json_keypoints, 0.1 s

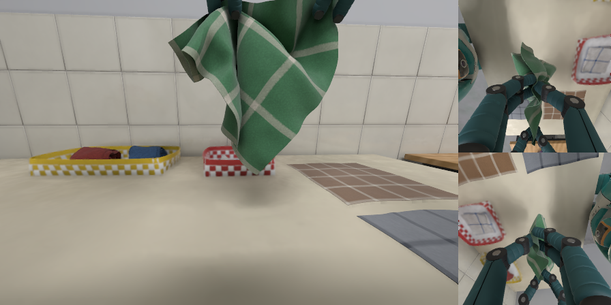R 391 -133 1064, 1 20 -98, -99 13 1, 0, tips 0 -5 145, 12 4 146, -12 6 147. L 396 -10 1063, -1 -8 -100, 100 -9 0, 0, tips 0 7 145, 12 -6 146, -12 -7 146. Base. Head -3 12. Camera 185 -5 934, 98 -5 -21, -5 -100 0
{"right": {"points": [389.4, -157.4, 1181.6, 400.9, -134.7, 1063.9, 381.1, -132.1, 1064.2], "thumb": [0.0, -5.3, 145.0], "index": [11.5, 4.2, 146.2], "middle": [-11.5, 5.5, 146.8]}, "left": {"points": [396.4, -1.2, 1182.7, 405.5, -11.3, 1063.1, 385.6, -9.5, 1063.1], "thumb": [0.0, 7.3, 145.0], "index": [11.5, -6.2, 146.2], "middle": [-11.5, -6.7, 146.5]}, "base": [0.0, 0.0, 0.000], "head": [-0.051, 0.210]}

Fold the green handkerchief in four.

{"right": {"points": [394.3, -155.8, 1188.8, 406.0, -133.0, 1071.1, 386.1, -130.4, 1071.4], "thumb": [0.0, 7.2, 138.8], "index": [11.5, -4.8, 142.2], "middle": [-11.5, -4.7, 142.1]}, "left": {"points": [401.7, 2.2, 1190.2, 416.8, -9.1, 1070.6, 384.8, -6.2, 1070.6], "thumb": [0.0, 16.9, 145.6], "index": [11.5, -16.0, 146.7], "middle": [-11.5, -16.0, 146.5]}, "base": [0.1, 0.1, 0.000]}
